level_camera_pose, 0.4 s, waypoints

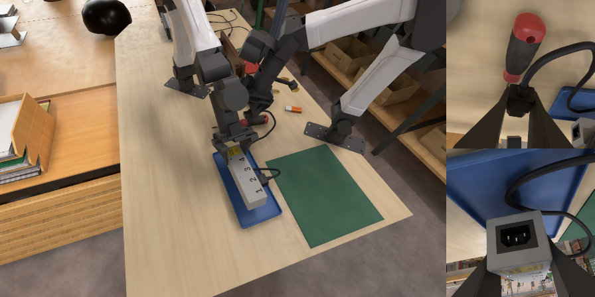R 30 498 312, 27 74 -61, 93 -3 37, 50. L 103 485 486, -40 91 -10, 24 0 -97, 25. Camera 553, -1 82 57, 100 1 0
R508624328527574439593497537050 L526621372460591490524500403025

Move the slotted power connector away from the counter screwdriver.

R510625330530575441591496541040 L525621372461591487532500405015
